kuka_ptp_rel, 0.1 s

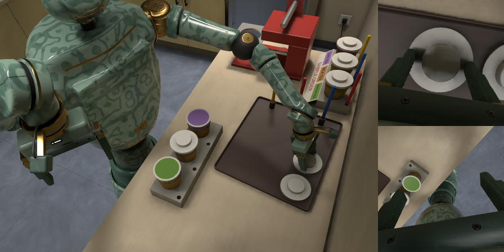R joints 148 52 -107 102 -106 137 -158, 393 -277 471, 0 0 -100, -39 -92 0, 110. L joints 83 29 -105 48 -110 59 14, 659 312 27, 29 3 -96, 10 -100 0, 74. Torso joints 339. Base. Camera 794 -328 936, -48 42 -77, 74 66 -11

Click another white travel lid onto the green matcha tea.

L: GRIP(50.0)
